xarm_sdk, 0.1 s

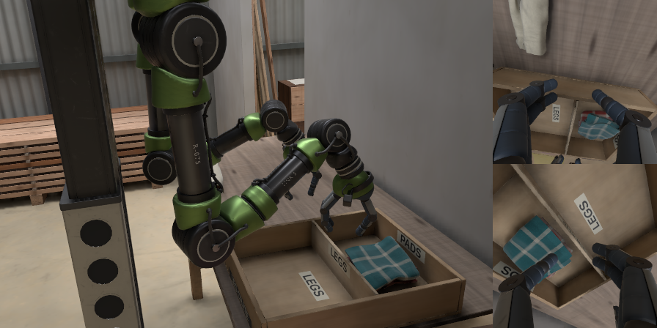R 436 -144 161, -7 14 -99, -86 50 13, 51, tips 0 -35 145, 12 34 146, -12 34 146. L 418 103 150, -4 -15 -99, 100 5 -5, 51, tips 0 35 145, 12 -34 147, -12 -34 147. Base. Camera -14 -1011 685, 23 91 -35, 97 -26 -4
right.set_servo_cartesian([435.7, -143.9, 161.3, 172.4, 5.1, -120.8])
right.set_gripper_position(347)
right.move_thumb(0.0, -34.8, 145.4)
right.move_index(11.5, 33.7, 146.4)
right.move_middle(-11.5, 33.7, 146.4)
left.set_servo_cartesian([417.9, 103.3, 149.7, -177.1, 8.7, 93.3])
left.set_gripper_position(347)
left.move_thumb(0.0, 34.8, 145.4)
left.move_index(11.5, -33.7, 146.5)
left.move_middle(-11.5, -33.9, 146.9)
base.move(0.0, 0.0, 0.0)

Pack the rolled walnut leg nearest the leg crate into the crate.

right.set_servo_cartesian([415.6, -128.4, 158.7, 173.2, 5.6, -111.7])
right.set_gripper_position(351)
right.move_thumb(0.0, -35.5, 145.4)
right.move_index(11.5, 33.9, 146.3)
right.move_middle(-11.5, 33.9, 146.4)
left.set_servo_cartesian([404.7, 94.8, 147.1, -176.4, 7.7, 91.9])
left.set_gripper_position(349)
left.move_thumb(0.0, 35.1, 145.4)
left.move_index(11.5, -33.7, 146.6)
left.move_middle(-11.5, -34.3, 147.0)
